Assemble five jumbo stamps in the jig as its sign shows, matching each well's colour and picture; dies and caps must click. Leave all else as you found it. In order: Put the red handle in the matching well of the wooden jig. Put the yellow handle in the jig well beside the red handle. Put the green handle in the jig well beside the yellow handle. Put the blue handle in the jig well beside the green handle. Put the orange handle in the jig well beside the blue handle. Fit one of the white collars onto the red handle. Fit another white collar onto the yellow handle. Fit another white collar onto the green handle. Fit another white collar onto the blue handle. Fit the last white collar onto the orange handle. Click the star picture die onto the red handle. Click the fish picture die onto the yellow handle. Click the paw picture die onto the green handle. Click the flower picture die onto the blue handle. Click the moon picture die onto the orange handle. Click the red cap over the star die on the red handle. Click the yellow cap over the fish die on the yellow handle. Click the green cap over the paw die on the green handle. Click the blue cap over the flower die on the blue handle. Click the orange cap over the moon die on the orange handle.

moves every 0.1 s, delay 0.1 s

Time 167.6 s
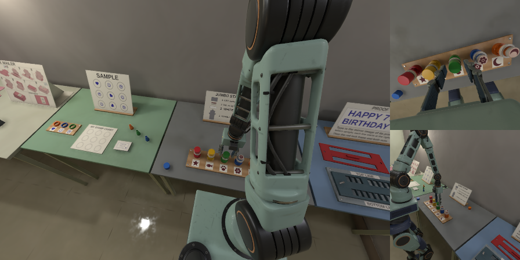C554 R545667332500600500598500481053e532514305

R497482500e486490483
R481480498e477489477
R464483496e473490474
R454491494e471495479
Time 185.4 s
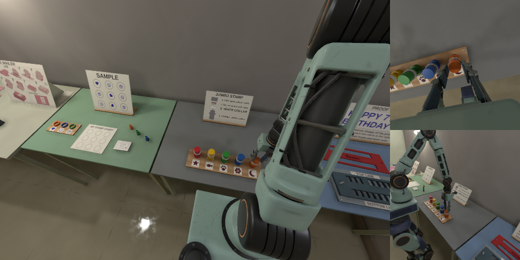C554 R584667324500600500598500480052e556515305

hold
hold
hold
R500486500
R500470500500499500518
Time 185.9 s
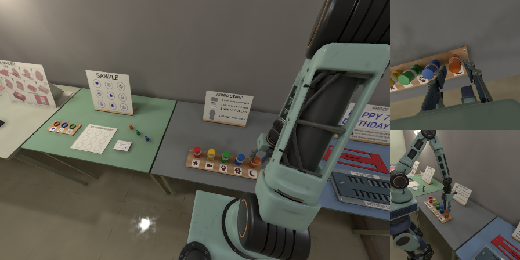C554 R584666324500600499598500480053e554514304

R500458498
R499453496500500500538
R499456493
R499465491
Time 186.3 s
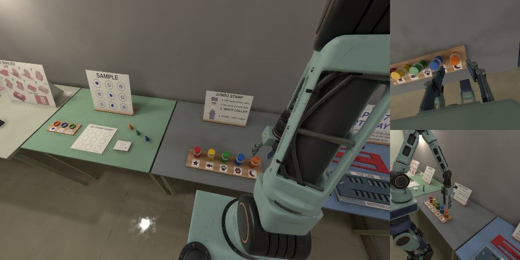C554 R584647323500600501598500481078e546504288

R500481494
R500494498
Re496501503
hold
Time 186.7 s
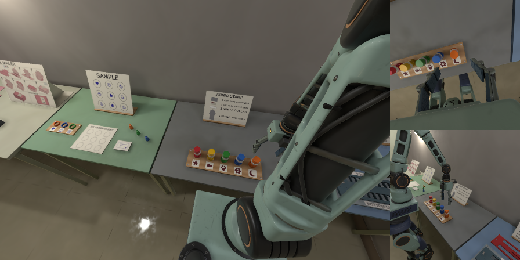C554 R583640321500600500598500481091e544502283

hold
hold
hold
hold
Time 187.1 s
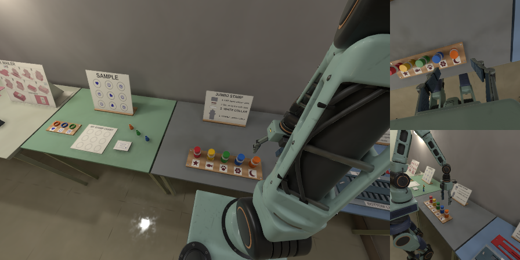C554 R584640321500600500598500481091e544502283

hold
hold
hold
hold
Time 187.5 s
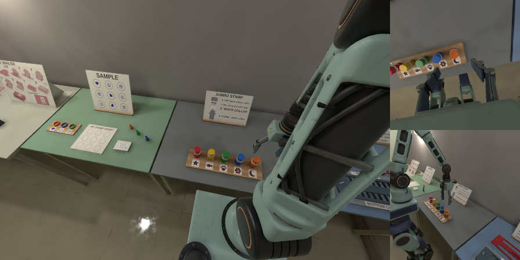C554 R584640321500600500598500481091e544502283

hold
hold
hold
hold
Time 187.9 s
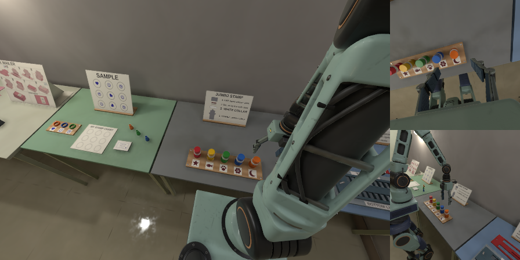C554 R584640321500600500598500481091e544502283

done
